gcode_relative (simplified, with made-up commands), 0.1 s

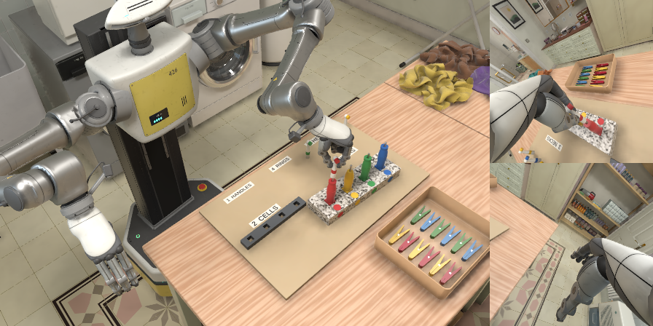R 553 -454 249, 0 0 -100, 98 -17 0, 104, tips 9 -10 133, 25 112 135, 7 113 135, -11 113 131. L 697 120 206, 3 1 -100, -76 -64 -3, 0, tips 17 -40 134, 18 -62 136, 7 -49 68, -11 -47 60. Base. Camera 1128 -572 1076, -51 45 -73, 70 71 -6

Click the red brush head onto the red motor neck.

T2 G91 G1 X-0.3 Y0.1 Z-0.9 A0.1 B0.1 C1.8 S0.0
